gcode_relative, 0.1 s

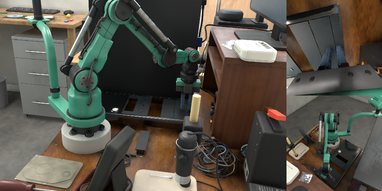R 335 -79 60, 0 -2 -100, 70 -71 2, 13. Camera -305 -656 481, 56 72 -42, 80 -60 4

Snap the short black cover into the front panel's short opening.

G91 G1 X-1.5 Y-0.3 Z4.9
